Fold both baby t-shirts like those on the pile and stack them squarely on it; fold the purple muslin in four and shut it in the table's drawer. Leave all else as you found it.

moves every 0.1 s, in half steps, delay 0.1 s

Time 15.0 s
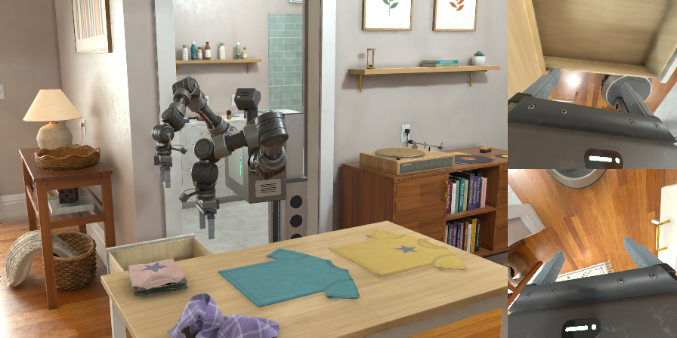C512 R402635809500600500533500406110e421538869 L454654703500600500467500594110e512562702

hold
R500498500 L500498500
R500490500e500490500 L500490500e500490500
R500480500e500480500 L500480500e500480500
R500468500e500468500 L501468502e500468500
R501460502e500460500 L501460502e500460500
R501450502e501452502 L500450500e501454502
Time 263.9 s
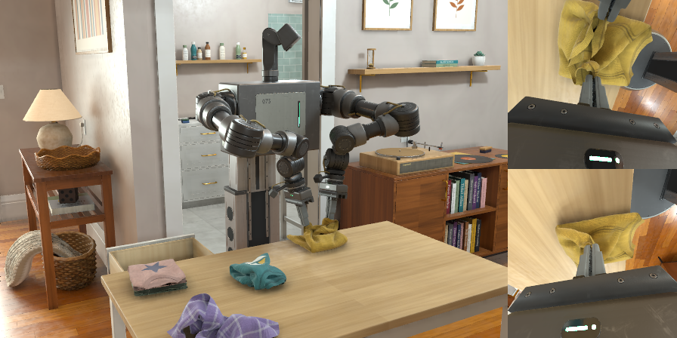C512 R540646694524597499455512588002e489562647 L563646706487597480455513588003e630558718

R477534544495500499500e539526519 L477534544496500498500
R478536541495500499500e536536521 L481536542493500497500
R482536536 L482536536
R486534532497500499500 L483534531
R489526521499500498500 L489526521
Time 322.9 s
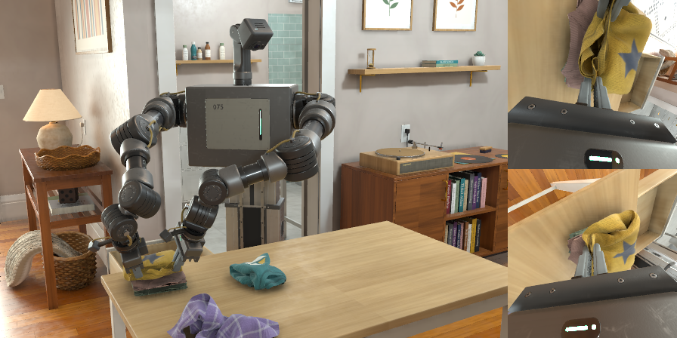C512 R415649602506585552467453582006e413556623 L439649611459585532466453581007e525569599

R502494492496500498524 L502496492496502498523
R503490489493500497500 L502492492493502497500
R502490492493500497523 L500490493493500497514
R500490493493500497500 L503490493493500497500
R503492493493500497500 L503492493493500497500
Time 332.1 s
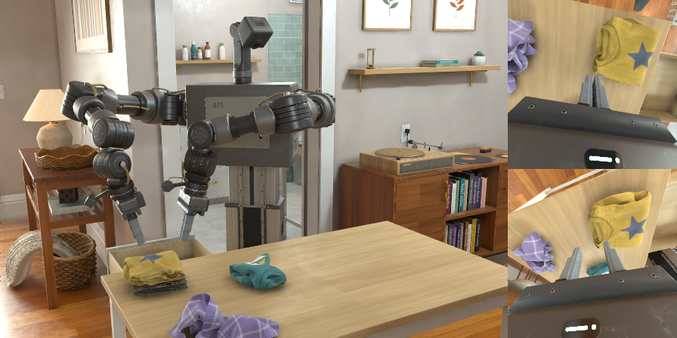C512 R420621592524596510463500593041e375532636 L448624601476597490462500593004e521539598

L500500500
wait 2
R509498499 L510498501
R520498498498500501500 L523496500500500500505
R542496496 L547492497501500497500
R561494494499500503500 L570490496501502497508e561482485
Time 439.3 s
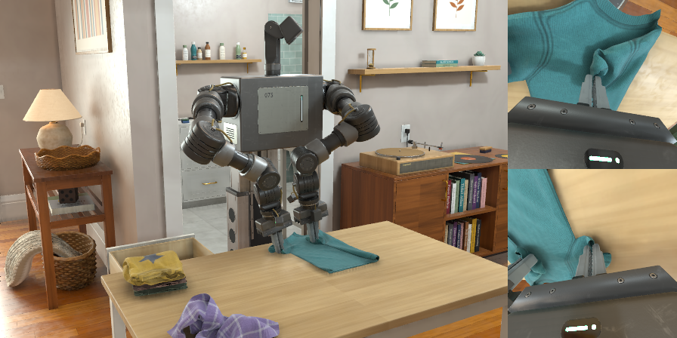C512 R518662675520597510413522455004e460563637 L549659691515599508587483546004e587558696

hold
hold
L505498504
L511498507499502503500
L515498510
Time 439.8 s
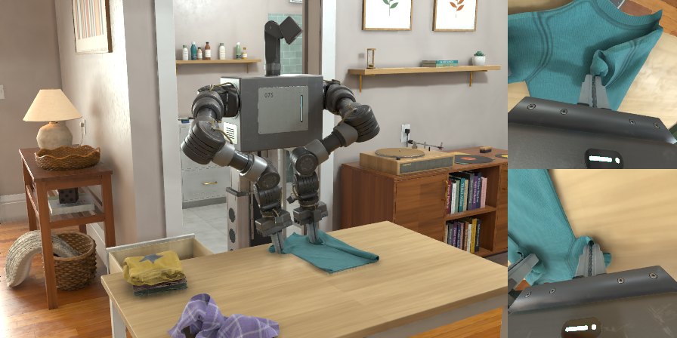C512 R518662675520597510413522455004e460563637 L549659691515599508587483545004e587558696

L515498510499502505500
L509498507
hold
hold
hold
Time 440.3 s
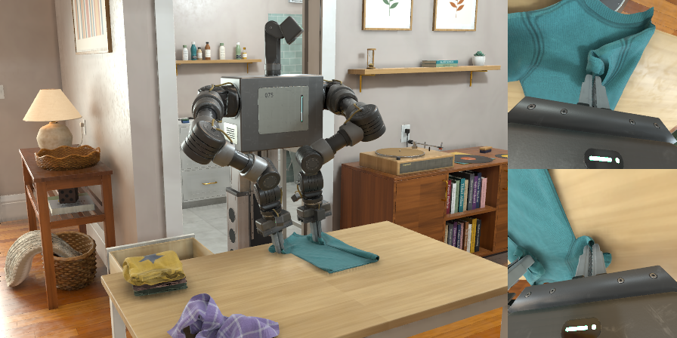C512 R518662675520597510413522455004e460563637 L551659693512599507589486544004e592558697

hold
L498500501498498501507
L493500500498498504519
L490500499
L488500500496500505506
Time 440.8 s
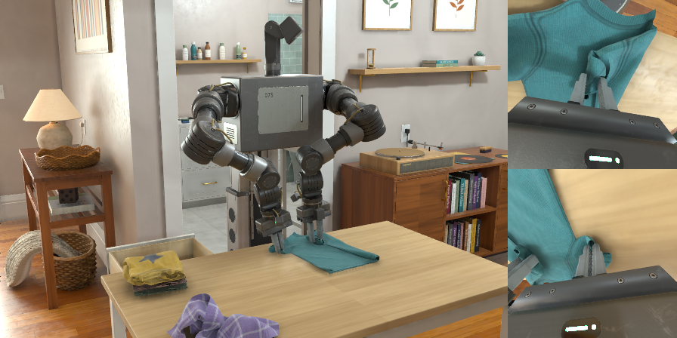C512 R518662675520597510413522455004e460563637 L550659692511599506588488545023e593558697

L486500499497500507500
L486500499497500507500
L483500499497500507500
L483500499
L482500497497500507500
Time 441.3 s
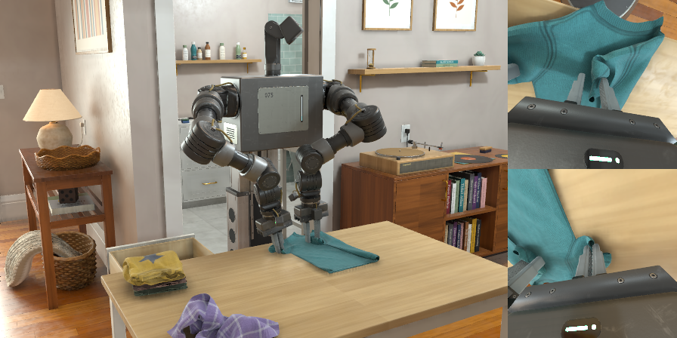C512 R518662675520597510413522455004e460563637 L547659692506600503589493546028e593558697

L482500497497500507503
L482498497
L482498497498500504500
L481496495498500504500
L483494494499500505500
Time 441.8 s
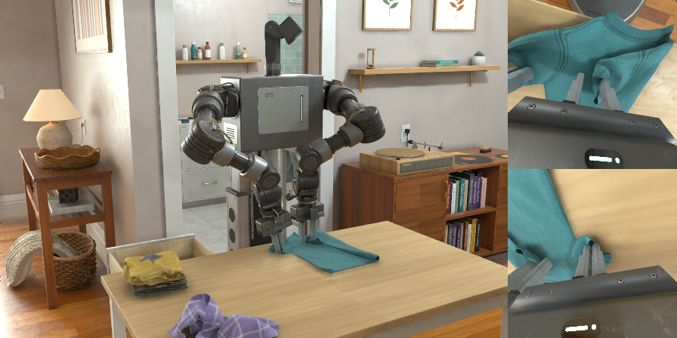C512 R518662675520597510413522455004e460563637 L542659691502600501589497546031e592559697

L488494496
hold
hold
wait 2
L502490499
L502478499498500501500
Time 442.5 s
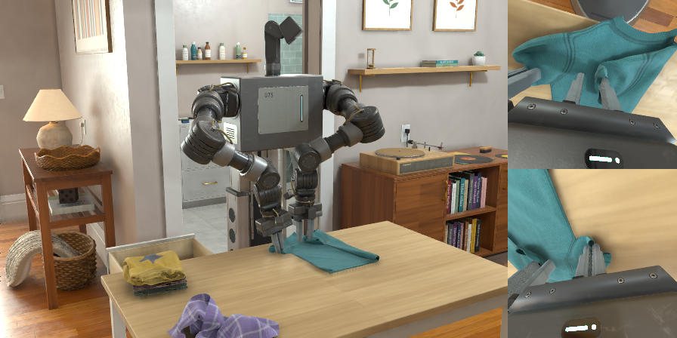C512 R518662675520597510413522455004e460563637 L540658690500600501589499546031e592559697

L506460499
L512446497e514452496
L524438493
L539438491
L556442488
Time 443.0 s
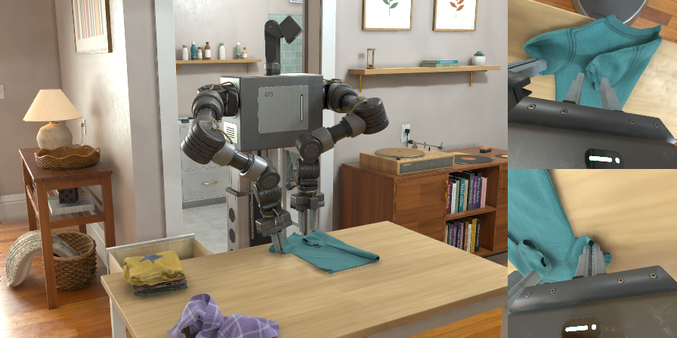C512 R518662675520597510413522455004e460562637 L543648690500600500589500546031e596550697

L571446483
L584454480500500500500
L591460476
L590472475
L587484474
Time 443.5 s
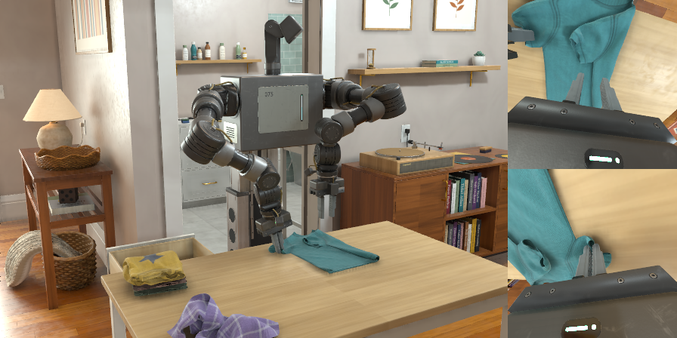C512 R518662675520597510413522455004e460563637 L560635686500600499589500546031e612539701

L583494471
L581498468500500500503
L579500465
L580500462499500498503
L574500463
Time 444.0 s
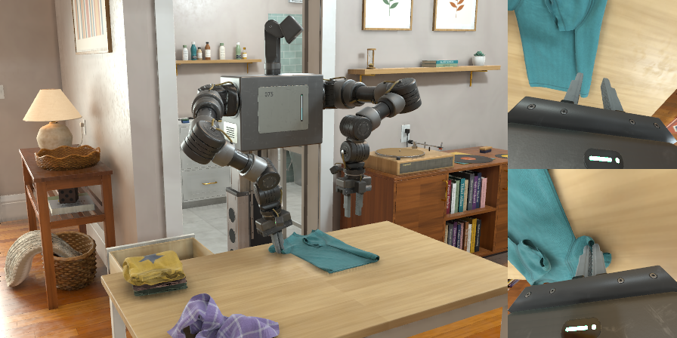C512 R518662675520597510413522455004e460563637 L581633678500600500589500546034e626536708

L564500467e523490514
L546500475e515490510
L530498484
L513498495
L503500498
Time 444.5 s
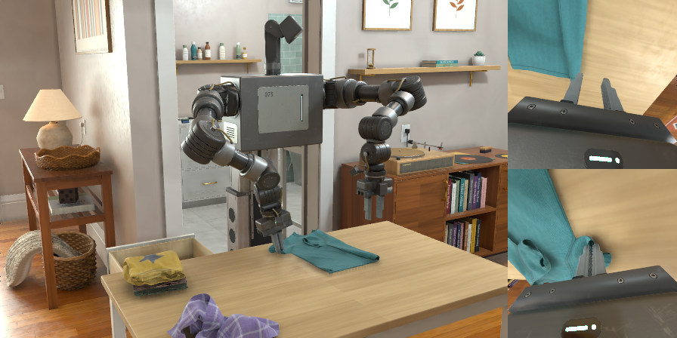C512 R518662675520597510413522455004e460563637 L595633671500600500589500546035e630535711

hold
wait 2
L496500505
L487500510501500502497
L475500520499500503500
L464502529
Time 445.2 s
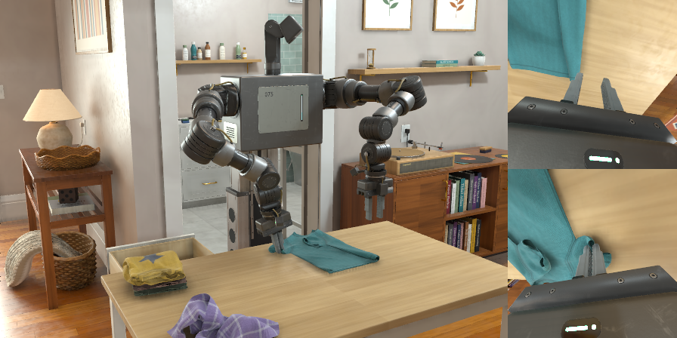C512 R518662675520597510413522455004e460563637 L594633672500600500589500546035e631535711

L456506536499500503500
L451508539
L448512538499500503491
L447514536499500503488
L449518535499500503500
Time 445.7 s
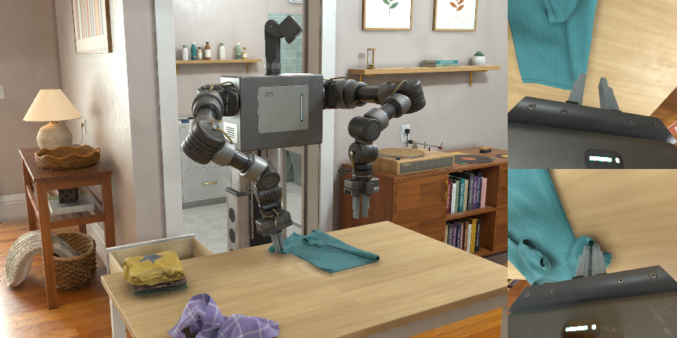C512 R518662675520597510413522455004e460563637 L584635680498600499589502546024e629537710

L450518534499500503496
L452522533499500503500
L453524530499500503496e478522487
L454524528498500504500e476520487
L453524526499500503497
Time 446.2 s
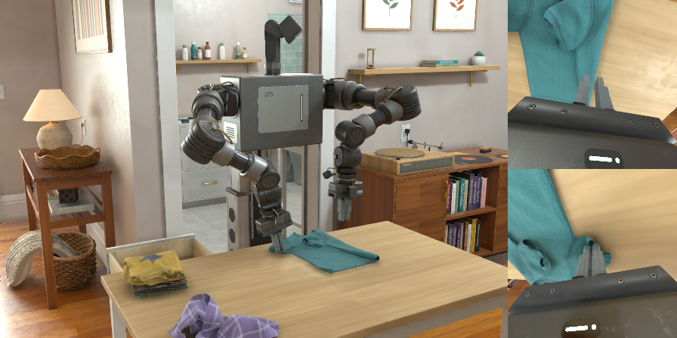C512 R518662675520597510413522455004e460563637 L571640688496600498589505546012e625543707

L453526523499500503500
L455528522499500503500
L458534523499500505500
L459540522497500507500
L459548522497500507500
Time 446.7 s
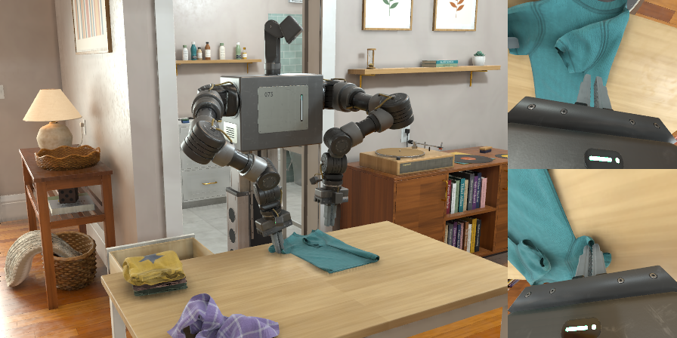C512 R518662675520597510413522455004e460563637 L560647693493600497589508546008e618550704

L460550519497500507503
L461548512497500507503
L458540504497500507503
L455528492498500504496
L451518480
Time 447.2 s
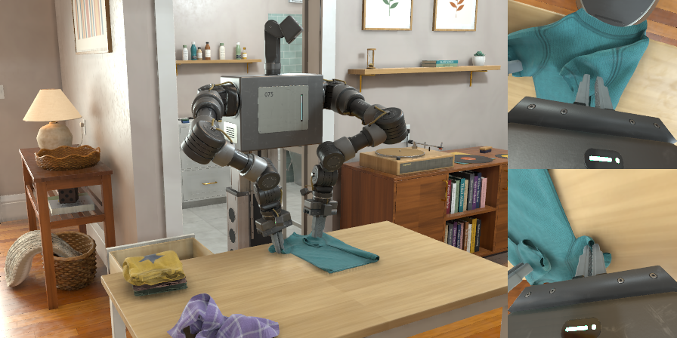C512 R518662675520597510413522455004e460563637 L550658697488599494588513545011e613562704

L443508471
L441504468
L449498470
L462492476e460492487
L480470486e478472487
